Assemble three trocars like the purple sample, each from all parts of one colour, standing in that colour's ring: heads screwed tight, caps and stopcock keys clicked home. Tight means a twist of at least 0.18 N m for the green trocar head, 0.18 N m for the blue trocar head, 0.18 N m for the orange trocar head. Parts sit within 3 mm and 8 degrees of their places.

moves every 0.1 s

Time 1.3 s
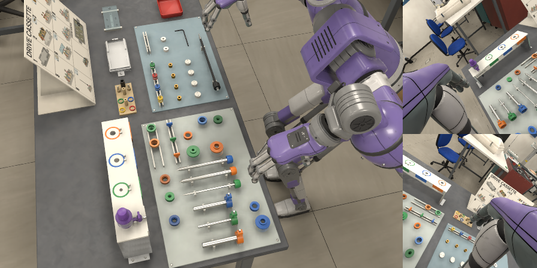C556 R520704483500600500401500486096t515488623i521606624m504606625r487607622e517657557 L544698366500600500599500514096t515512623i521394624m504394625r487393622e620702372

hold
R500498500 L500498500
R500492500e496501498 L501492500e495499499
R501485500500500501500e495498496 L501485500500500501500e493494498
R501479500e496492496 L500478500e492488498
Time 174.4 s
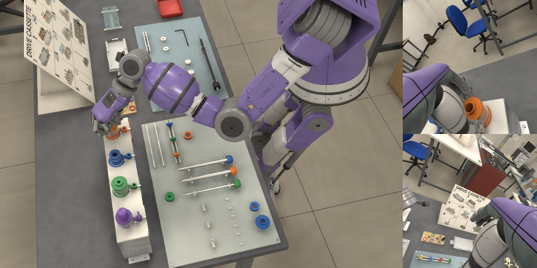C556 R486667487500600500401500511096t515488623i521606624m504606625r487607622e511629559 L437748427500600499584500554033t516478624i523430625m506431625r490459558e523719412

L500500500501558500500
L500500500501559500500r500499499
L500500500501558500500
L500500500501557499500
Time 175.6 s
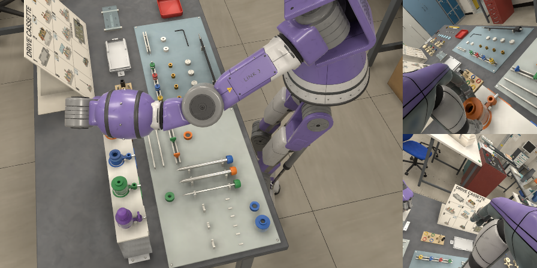C556 R486667487500600500401500511096t515488623i521606624m504606625r487607622e511629559 L437748427500600500486500401033t516478624i523430625m506431625r490458556e503692402

hold
hold
hold
Lt499479495r500499499
Lt499490498i500506499m500505499
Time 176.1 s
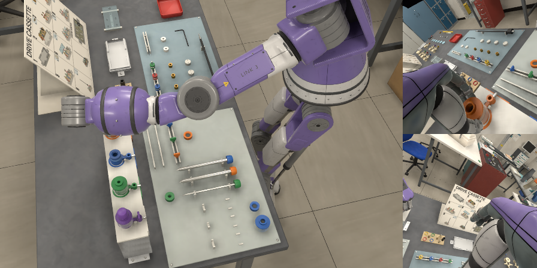C556 R486667487500600500401500511096t515488623i521606624m504606625r487607622e511629559 L437748427500600500483500402033t516478625i524429625m506431625r490457556e500690405

Lt500501500i500499500m500500501r500501500
Lm500499500r500501501
Lt500501500i500499500m500498500
Lt500502500i500498500m500498499
Lt500503500i500497500m500497500
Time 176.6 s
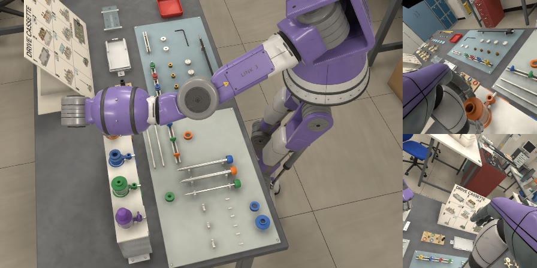C556 R486667487500600500401500511096t515488623i521606624m504606625r487607622e511629559 L437748427500600500483500402038t516480625i524427626m506429626r490458556e500690405

Lt499506500i500493500m500492500r500501504
Lt499504500i500495500r500501505
Lm500496500r500501505
Lr500501505
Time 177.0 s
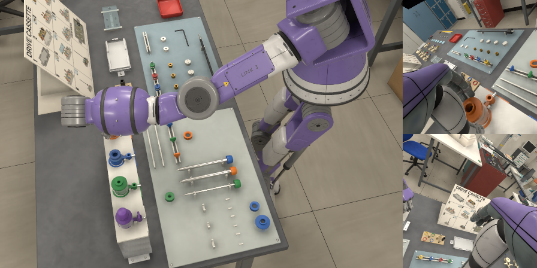C556 R486667487500600500401500511096t515488623i521606624m504606625r487607622e511629559 L437748427500600500482500402050t516485625i524421626m506421626r490459561e500690405

L500500500500489500500r500501504
L500500500500472500500
L501500498500460501500r500500502
L501500498500456501500
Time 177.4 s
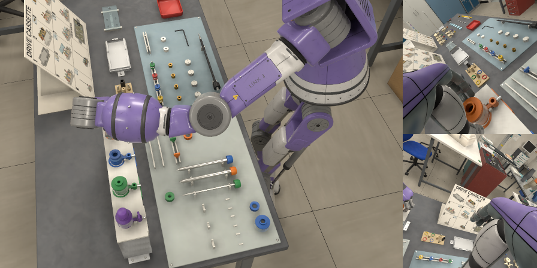C556 R486667487500600500401500511096t515488623i521606624m504606625r487607622e511630559 L437748427500600499515499401050t515486625i524421626m506421626r490460565e509698396

L501500499500455501500
L500500500501456500500
L500499501501467501500
L500499500501483501500
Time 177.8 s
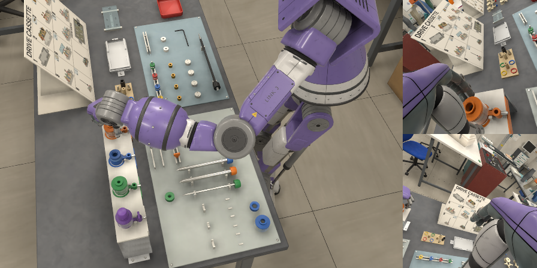C556 R486667487500600500401500511096t515488623i521606624m504606625r487607622e511630559 L437748426500600499566499425050t515486625i524421626m506421626r490460566e522705388

L500500500
hold
hold
hold
Lt500496500i500504500m500504500
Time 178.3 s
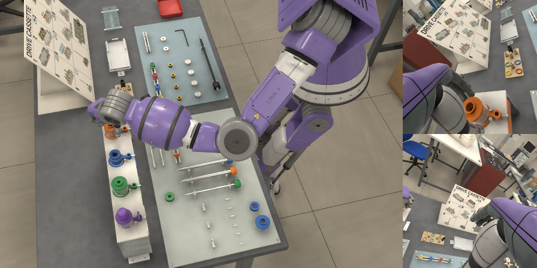C556 R486667487500600500401500511096t515488623i521606624m504606625r487607622e511629559 L437748426500600500569500428050t515486625i524421626m506421626r490460566e523705387

Lt500495500i500505500m500506500
Lt500495500i500505500m500506500
Lt500495500i500506500m500506500
Lt500495500i500506500m500506500
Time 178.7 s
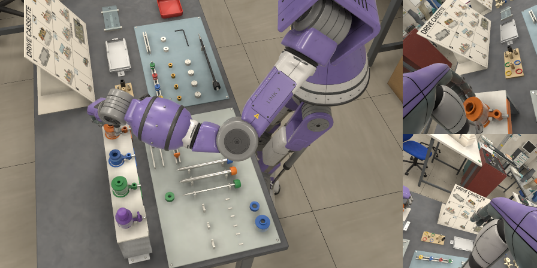C556 R486667487500600500401500511096t515488623i521606624m504606625r487607622e511629559 L437748426500600500569500428039t516481625i524426626m506427626r490460566e522705387

Lt499495500i500501500m500506500
Lt500495499i500503499m500503499
Lt501487497i499507498m500506497r500500497
Lt501481495i499511498m500509496
Lt501485496i499509498m500507497r500500497
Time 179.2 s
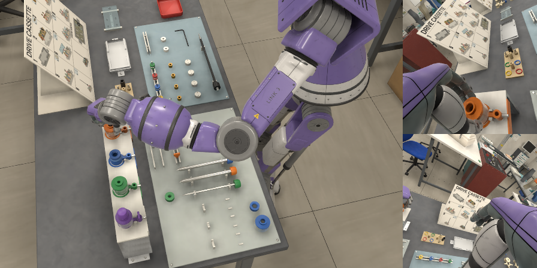C556 R486667487500600500401500511096t515488623i521606624m504606625r487607622e511630559 L437748426500600500569500428034t516478624i524428625m506430625r490460564e522705388

L500500500500503500500t501486497r500500497
L500500500500517499500m500507497
L500500500500532499500t501485496r500500497
L500500500500540500500t500484496i499510498m500508498r500499497
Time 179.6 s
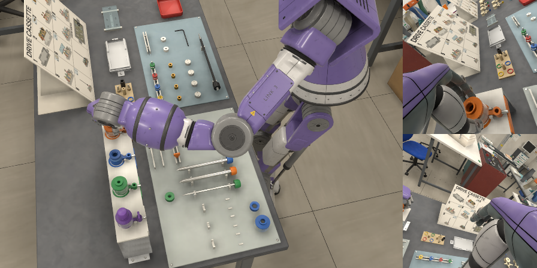C556 R486667487500600500401500511096t515488623i521606624m504606625r487607622e511629559 L437748427500600500552500414033t517477624i524428625m506431625r490460561e518703390

L500500500500542500500t498482496i499511498m500509498
L500500500500542500500t497481495i499512497m500509497r500499497
L500500500500538500500t496481495i499513497m501510497
L501500500500525500500t494481495r500499498
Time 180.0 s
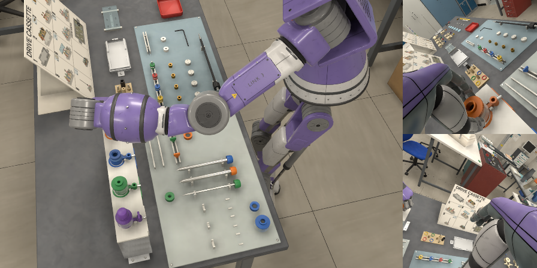C556 R486667487500600500401500511096t515488623i521606624m504606625r487607622e511629559 L436748427500600501498501400032t522477624i524428625m505432625r490458557e504694400

Lt491481495m501508497
Lr500499499
L502500499499501500500t489481494
Lt495487497i499509498m501506498
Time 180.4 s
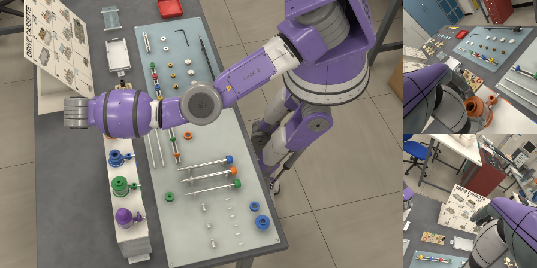C556 R486667487500600500401500511096t515488623i521606624m504606625r487607622e511629559 L436748427500600500490500400032t522477624i524428625m505432625r490457556e502692403

Lt498496500i500503500m501502500
Lt500501500i500499500m500499500
Lt499501500i500499500
Lt499502500i500498500m500498500
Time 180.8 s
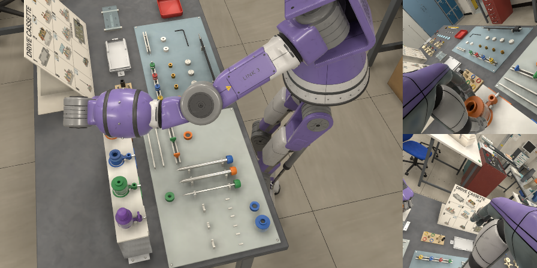C556 R486667487500600500401500511096t515488623i521606624m504606625r487607622e511629559 L436748427500600500489500401035t523478624i524426626m504431625r490457556e502691403

Lt499502500i500498500m501497500
Lt498506500i500494500m501492500r500501502
Lt495506500i500496500m501490500r500502506
Lt494504500m501494500r500503507
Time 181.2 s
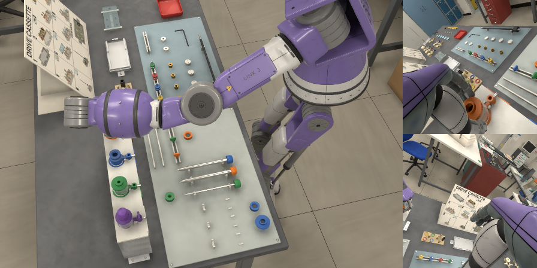C556 R486667487500600500401500511096t515488623i521606624m504606625r487607622e511629559 L437748427500600500489500401047t521484624i524421626m505422625r490459558e502692403

Lr500501506
L501497499t497500500m501501500r500500504
L508487498r500500503
L519479496t499500500
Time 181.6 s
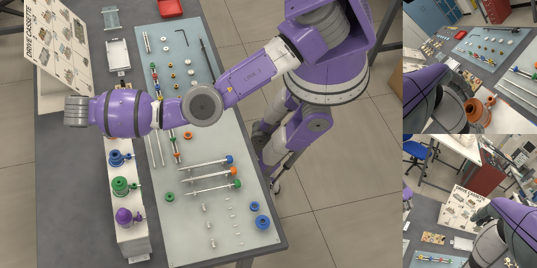C556 R486667487500600500401500511096t515488623i521606624m504606625r487607622e511629559 L437747427500600500489500401049t516485624i524421626m506421625r490460564e504692400

L536482492500498500500
L551490488500497500500
L562498483500495499500
L564503480501493499500
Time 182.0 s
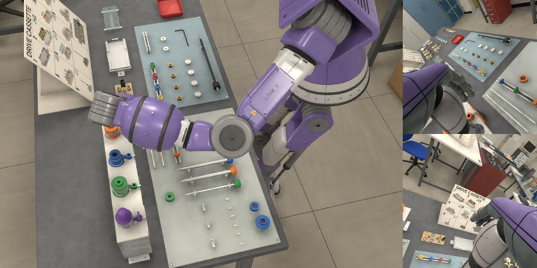C556 R486667487500600500401500511096t515488623i521606624m504606625r487607622e511630559 L456741422499600499493499400049t516485624i524421626m506421625r490460566e522700382

L562508474501491499500
L559511470501490499500
L552511469501491499500e558472460
L544510472501492499500e547465468
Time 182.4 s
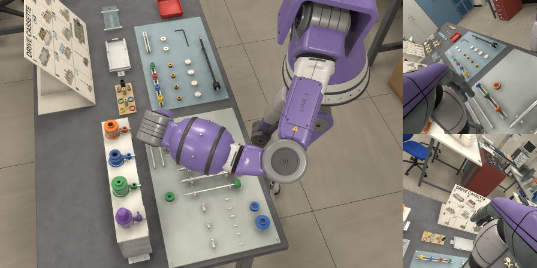C556 R486667487500600500401500511096t515488623i521606624m504606625r487607622e511630559 L481744411500600499506499400049t516485624i524421626m506421625r490460566e548694364

L538510474501493499500e541467476
L538511476500494499500e543484487
L538511476500494499500e547505499
L540511474500494500500e553512505
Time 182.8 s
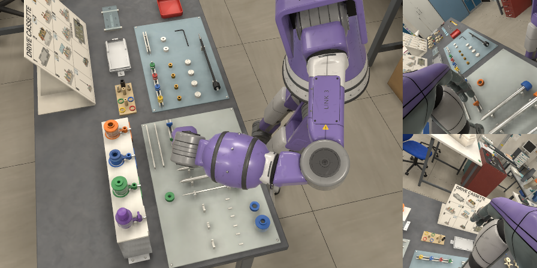C556 R486667487500600500401500511096t515488623i521606624m504606625r487607622e511630559 L496748401500600500516500401049t516485624i524421626m506421625r490460566e566687359

L546513468500493500500
L553515464499494499500
L555515462
L557516462
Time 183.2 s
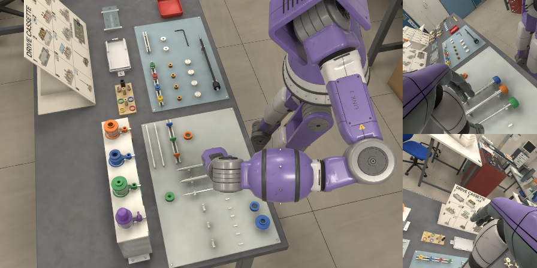C556 R486667487500600500401500511096t515488623i521606624m504606625r487607622e511630559 L516753387499600500524500403049t516485624i524421626m506421625r490460566e590691364

L556516463500500499500
L554519465
L550528467
L541536473
